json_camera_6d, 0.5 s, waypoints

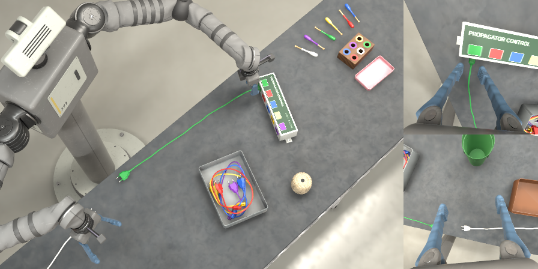R -318 354 1917, 33 49 81, -47 83 -31, 124. L 203 -193 2317, 15 34 93, 30 88 -37, 38. Camera 2145, -3 -37 -93
{"right": {"position": [-0.318, 0.354, 1.917], "rotation": [0.821, 0.275, -0.500, -0.468, 0.826, -0.314], "gripper": 0.124}, "left": {"position": [0.203, -0.193, 2.317], "rotation": [0.941, -0.338, -0.029, 0.305, 0.879, -0.366], "gripper": 0.038}}

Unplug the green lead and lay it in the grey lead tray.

{"right": {"position": [-0.318, 0.354, 1.917], "rotation": [0.821, 0.275, -0.500, -0.468, 0.826, -0.314], "gripper": 0.124}, "left": {"position": [0.216, -0.188, 2.341], "rotation": [0.941, -0.337, -0.027, 0.305, 0.880, -0.366], "gripper": 0.008}}
